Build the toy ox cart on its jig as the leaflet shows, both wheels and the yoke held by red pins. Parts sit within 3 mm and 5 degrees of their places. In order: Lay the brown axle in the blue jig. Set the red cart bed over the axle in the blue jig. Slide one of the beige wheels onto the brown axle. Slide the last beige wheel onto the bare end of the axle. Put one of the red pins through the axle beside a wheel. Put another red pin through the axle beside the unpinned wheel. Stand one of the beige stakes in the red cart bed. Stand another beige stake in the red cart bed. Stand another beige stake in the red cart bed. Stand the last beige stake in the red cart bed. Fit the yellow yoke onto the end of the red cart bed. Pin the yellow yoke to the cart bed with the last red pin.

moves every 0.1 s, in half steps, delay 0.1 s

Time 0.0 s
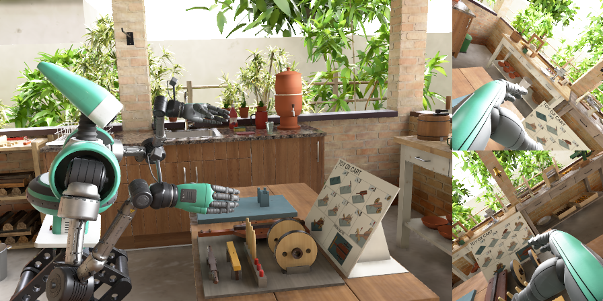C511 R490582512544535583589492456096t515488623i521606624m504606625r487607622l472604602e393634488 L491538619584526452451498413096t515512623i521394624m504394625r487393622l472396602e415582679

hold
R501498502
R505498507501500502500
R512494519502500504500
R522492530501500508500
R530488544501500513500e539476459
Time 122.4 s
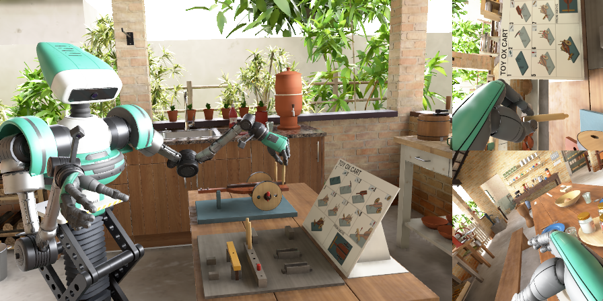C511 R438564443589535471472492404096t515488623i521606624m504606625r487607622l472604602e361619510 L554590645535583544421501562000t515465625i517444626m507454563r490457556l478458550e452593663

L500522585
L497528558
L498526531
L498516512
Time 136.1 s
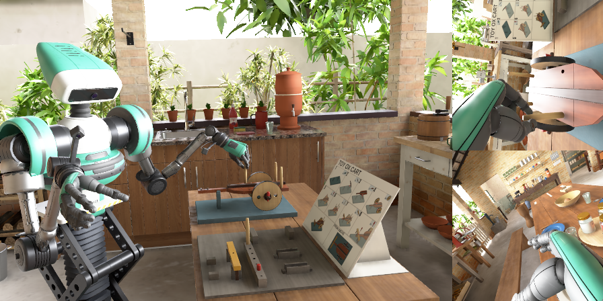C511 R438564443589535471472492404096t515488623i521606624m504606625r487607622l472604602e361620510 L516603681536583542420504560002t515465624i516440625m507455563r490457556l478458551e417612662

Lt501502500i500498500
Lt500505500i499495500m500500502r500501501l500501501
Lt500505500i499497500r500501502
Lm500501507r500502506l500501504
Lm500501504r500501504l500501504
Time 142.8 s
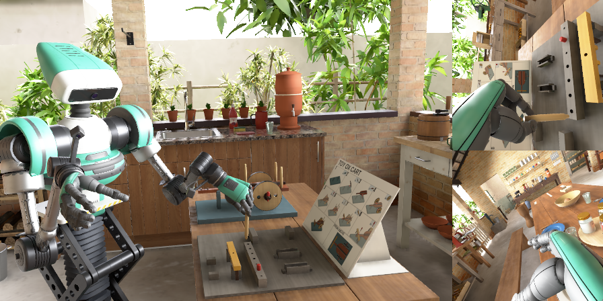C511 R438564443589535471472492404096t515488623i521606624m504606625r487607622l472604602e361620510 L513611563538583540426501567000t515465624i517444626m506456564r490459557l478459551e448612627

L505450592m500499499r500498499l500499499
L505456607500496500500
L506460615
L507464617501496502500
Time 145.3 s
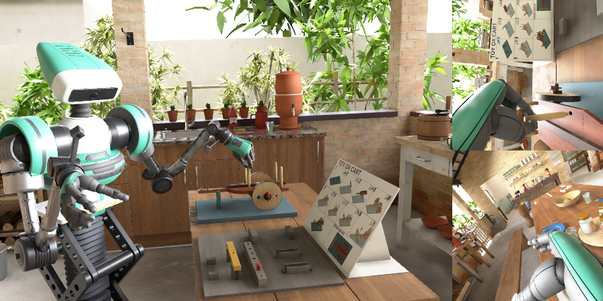C511 R438564443589535471472492404096t515488623i521606624m504606625r487607622l472604602e361620510 L520598657535583544421501561000t516465625i517444626m506455563r490457556l478458550e423611661

L500514500
L500514500
L500516500
L499518498
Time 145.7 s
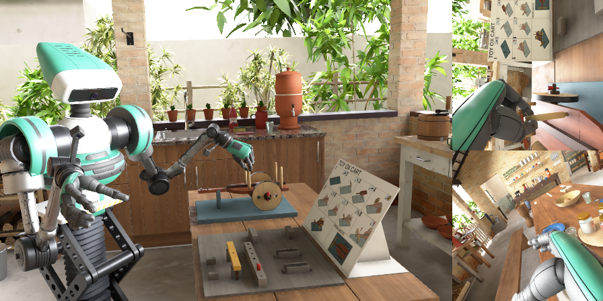C511 R438564443589535471472492404096t515488623i521606624m504606625r487607622l472604602e361620510 L519600657535582545421501561000t516465625i517444626m506455563r490457556l478458550e421612661

L499514498
hold
hold
Lt501493498i500507498
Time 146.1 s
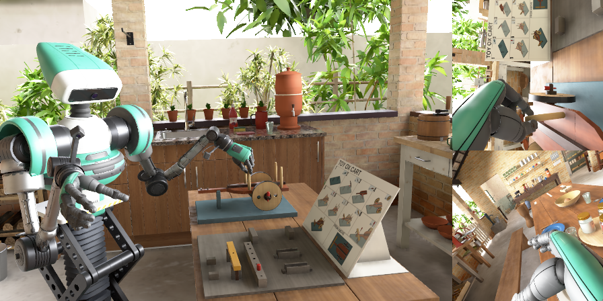C511 R438564443589535471472492404096t515488623i521606624m504606625r487607622l472604602e361620510 L519603657536582545421501561000t516465625i517444626m506455563r490457556l478458550e420613660

Lt500497499i500502499
Lt500501500i500499500
Lt501501500
Lt500502500i500498500
Lt501503500i500498500
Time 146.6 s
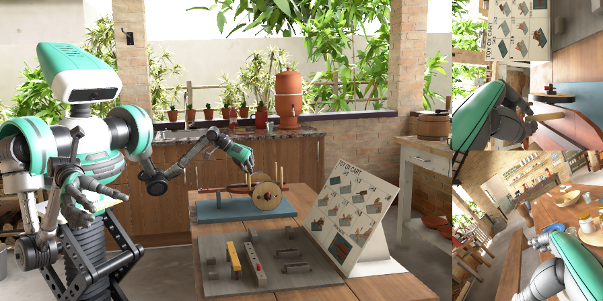C511 R438564443589535471472492404096t515488623i521606624m504606625r487607622l472604602e361620510 L519603657535582544421501561003t515467625i516442626m506455563r490457556l478458550e420613660

Lt500506500i499493500m500500502r500501501l500501501
Lt500504500r500501502l501503503
Lt499502500m500501507r500502506l500502504
Lm500503506r500501504l501502506
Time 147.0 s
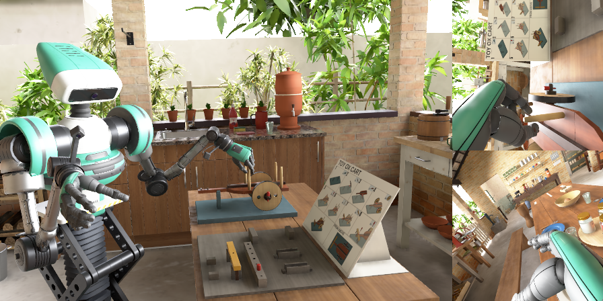C511 R438564443589535471472492404096t515488623i521606624m504606625r487607622l472604602e361620510 L519603657535582544421501561011t515471625i516436626m506455565r490459558l478460553e420613660

Li500500499m500501507r500503504
Lt500499499m500500505r500502503l501500504
L500496500r500501503l500500502
L500480500t500499500m500500502r500500502l500500502
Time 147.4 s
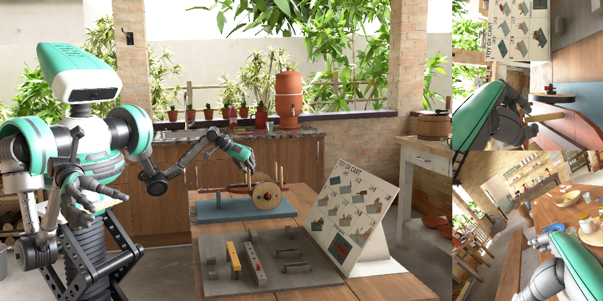C511 R438564443589535471472492404096t515488623i521606624m504606625r487607622l472604602e361620510 L519603657535582544421501561009t515470624i516436625m507456573r490461563l479461558e420613660

L500460500
L499444492498498501500m500500501r500499501
L494440476t500504500i499497500r500499501
L490440446493496503500t500506499i499494500r500499501
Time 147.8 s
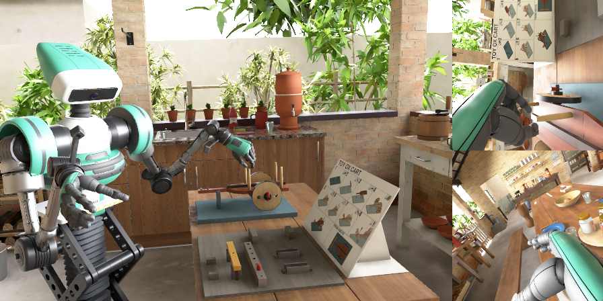C511 R438564443589535471472492404096t515488623i521606624m504606625r487607622l472604602e361620510 L519593655535583544420502560010t515470625i516436625m507457574r490460565l479461559e426610662

L488448418488492503500r500500501
L488464396480488504500t500503500
L488482387476484506500
L488500387471482508500
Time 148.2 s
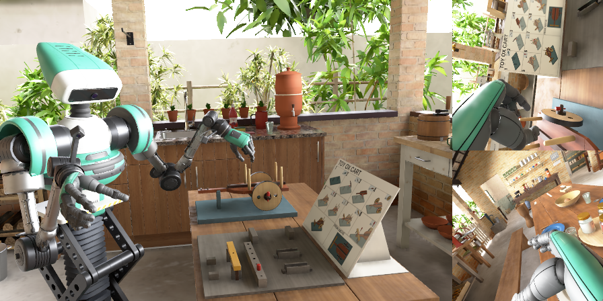C511 R438564443589535471472492404096t515488623i521606624m504606625r487607622l472604602e361620510 L516586636529588536416506553018t515476624i515430625m507456574r490460566l479461559e437607660

L490510391467480510500
L491520395465480511500
L492526397465480509500
L490532397465478509500
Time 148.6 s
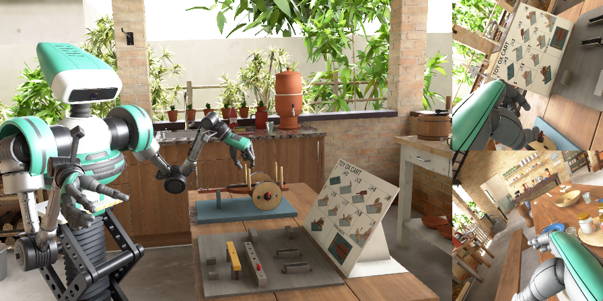C511 R438564443589535471472492404096t515488623i521606624m504606625r487607622l472604602e361620510 L514590614520596519409511539018t515476624i515430625m507456574r490460566l479461559e442610650

L489536400465478509500e491530430
L489538400465480509500e482530429
L489542400465480509500
L488544403465480511500
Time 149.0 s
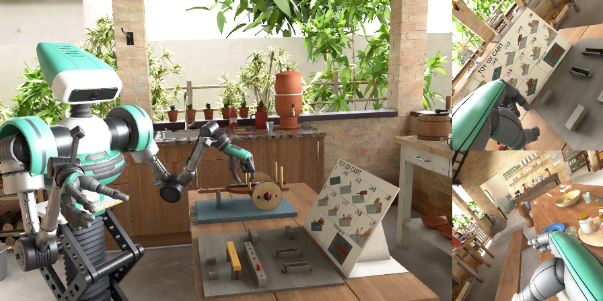C511 R438564443589535471472492404096t515488623i521606624m504606625r487607622l472604602e361620510 L512597593512599497403513522018t515476624i515430625m507456574r490460566l479461559e440615636

L485546404465480511500
L483546405466480508500e461518460
L481548406466478508500e467512479
L479548407465478511500e474508496
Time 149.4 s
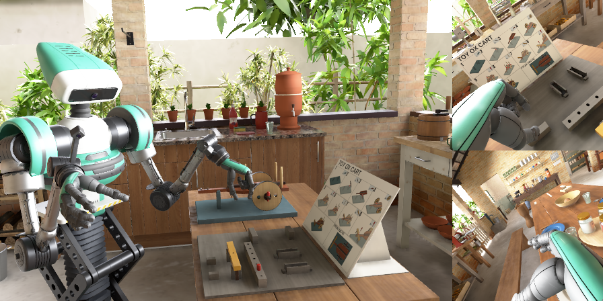C511 R438564443589535471472492404096t515488623i521606624m504606625r487607622l472604602e361619510 L509607573508597475401510505018t515476624i515430625m507456574r490460566l479461559e433619628

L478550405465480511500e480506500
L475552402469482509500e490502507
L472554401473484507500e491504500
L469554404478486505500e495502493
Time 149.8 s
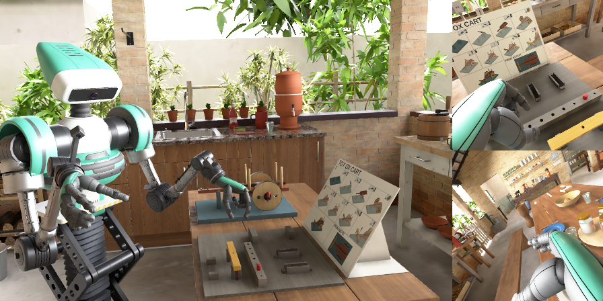C511 R438564443589535471472492404096t515488623i521606624m504606625r487607622l472604602e361619510 L505617552506590456400503491018t515476624i515430625m507456574r490460566l479461559e430620628

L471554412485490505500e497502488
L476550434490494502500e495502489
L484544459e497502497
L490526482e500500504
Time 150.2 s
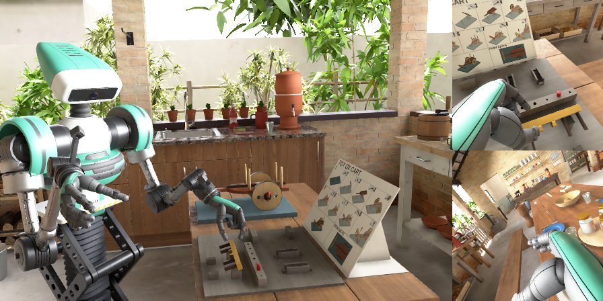C511 R438564443589535471472492404096t515488623i521606624m504606625r487607622l472604602e361620510 L500627538507586450401500486018t515476624i515430625m507456574r490460566l479461559e429620625

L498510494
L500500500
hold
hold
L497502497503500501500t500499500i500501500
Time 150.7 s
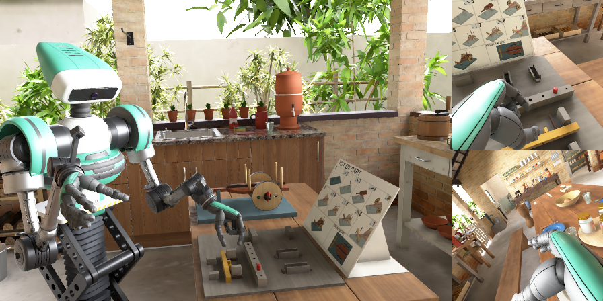C511 R438564443589535471472492404096t515488623i521606624m504606625r487607622l472604602e361619510 L500628537507586449401500486018t515476624i515430625m507456574r490460566l479461559e430620626

L492504492509500500500t501494499i501504499m500500499
L489508490519502503500t500497500i500501500m499500500e527492486
L488512488526502504500i500501500e545486483
L490516487532500504500t500496499i500504499m500500499r500499499l500500499e546482471
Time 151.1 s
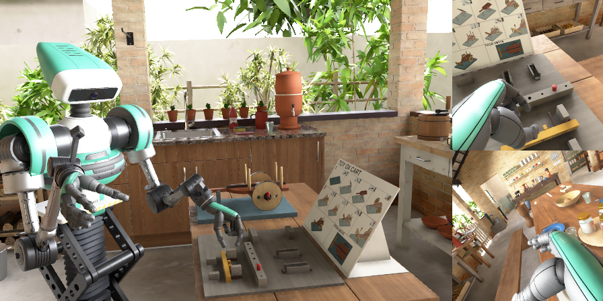C511 R438564443589535471472492404096t515488623i521606624m504606625r487607622l472604602e361620510 L498629536506590457401500487013t515472624i515432625m506456574r490460566l479461559e434619623

L488518483535500505500t500501500i500500501m500500501r500499500l501500500e536484456
L488516483535502505500t500496499i500503500m500500499e537480455
L487516484533502505500t500502501i500499501m500500501l500500501e541476463
L491516489526500504500t500499500i500502499e536476473
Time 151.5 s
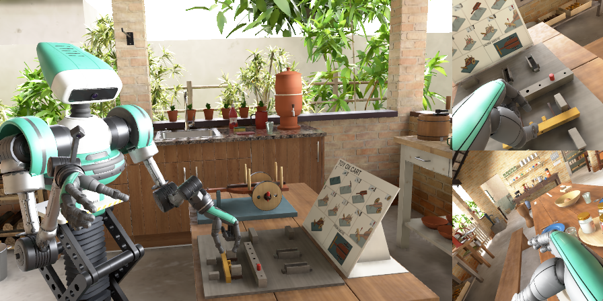C511 R438564443589535471472492404096t515488623i521606624m504606625r487607622l472604602e361620510 L496633533503598478401500487011t515471624i515433625m506457573r490459565l479461559e442615616

L492516492519500503500t500503501i499500500e524482481
L496512495
hold
L500500500500500500500
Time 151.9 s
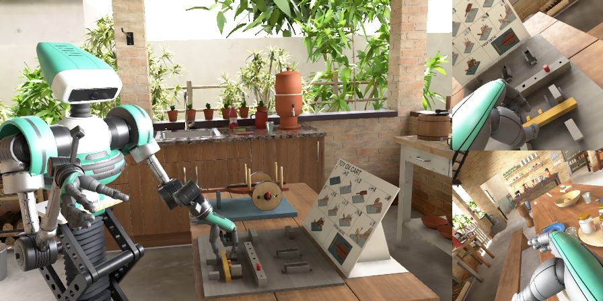C511 R438564443589535471472492404096t515488623i521606624m504606625r487607622l472604602e361619510 L494636532501599489401499487013t515473625i515433625m506457574r490459566l478461560e445613613

hold
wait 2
L498514501
L497528499
L498536501502500499500
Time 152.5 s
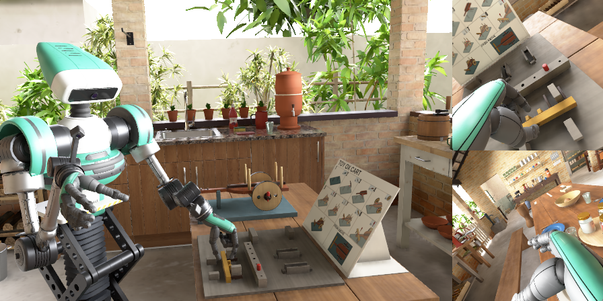C511 R438564443589535471472492404096t515488623i521606624m504606625r487607622l472604602e361619510 L494639532501599490401499487013t515473625i515433625m506457574r490459566l478461560e444613614

L500532500
L498522501
L498512501
L500504500
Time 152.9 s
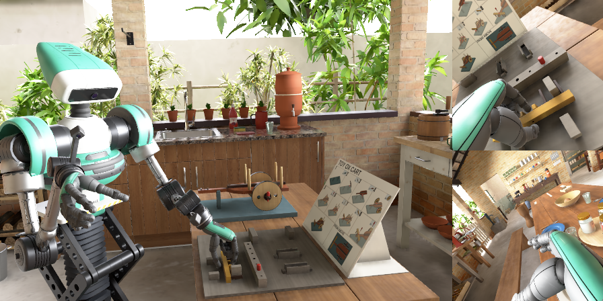C511 R438564443589535471472492404096t515488623i521606624m504606625r487607622l472604602e361619510 L494644532501600490401500487013t515473625i515433625m506457574r490459566l478461560e443614614

hold
hold
Lt500496500i500503500
Lt500494500i501505500
Lt500494500i501505500
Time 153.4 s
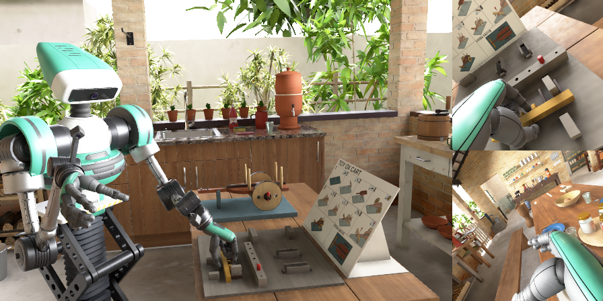C511 R438564443589535471472492404096t515488623i521606624m504606625r487607622l472604602e361619510 L494644532501600490401500487011t515471625i515434625m506457574r490459566l478461560e443614614

Lt500494500i501505500
Lt500495500i500505500
Lt500495500i500505500
Lt500497499i500503499
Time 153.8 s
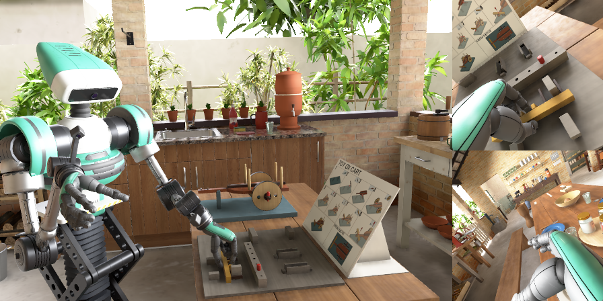C511 R438564443589535471472492404096t515488623i521606624m504606625r487607622l472604602e361619510 L494644532501600490401500487003t515466625i516439626m506457574r490459566l478461560e443614614

Lt500491497i501508497m500500498r500500499l500500498
Lt501486495i502513495m500500497r500500497l501500497
Lt502484494i503515494
Lt502484494i503516494m500500497r500500497l501499497
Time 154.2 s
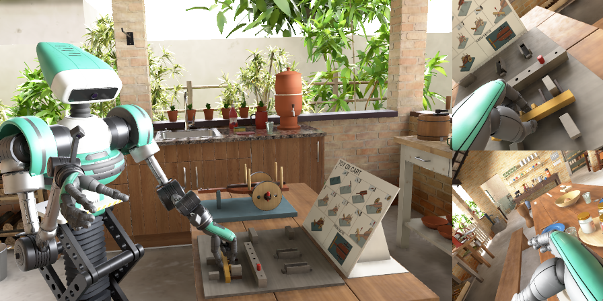C511 R438564443589535471472492404096t515488623i521606624m504606625r487607622l472604602e361619510 L494644532501600490401500487000t515464624i516441625m506456572r491459564l479461558e443614614

Lm500500497r499500497
Lt501484494m500500497l500500498
Li502516494m500500497r500500497l500500498
Lt501483494m500500497l500500498
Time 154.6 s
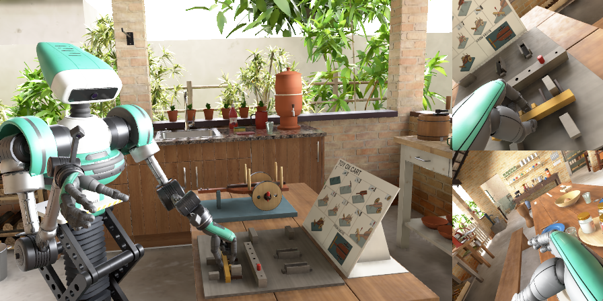C511 R438564443589535471472492404096t515488623i521606624m504606625r487607622l472604602e361619510 L494644532501600490401500487000t515464624i516441625m506456568r490460560l479460555e443614614

Lm500500497r500499497l500499498
L497490499499500503500m500500497l500499498
L496472495
L497460493499500507500t502483494m500500497r500499498l500499498e519488488
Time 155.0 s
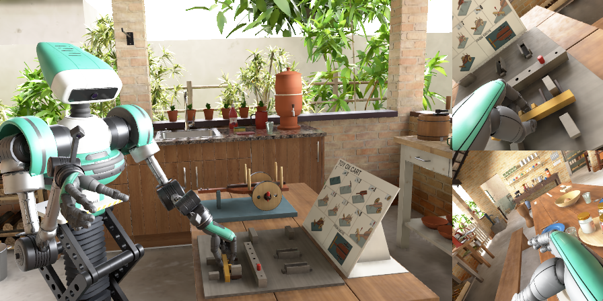C511 R438564443589535471472492404096t515488623i521606624m504606625r487607622l472604602e361619510 L494642532500599490401499487000t515464624i516441625m507456565r490459558l478459552e443614613

L501458493499500513500e532480488
L506464498498500520500e534476488
L508472499498498525500e524482485
L509480500497498528500e520482485
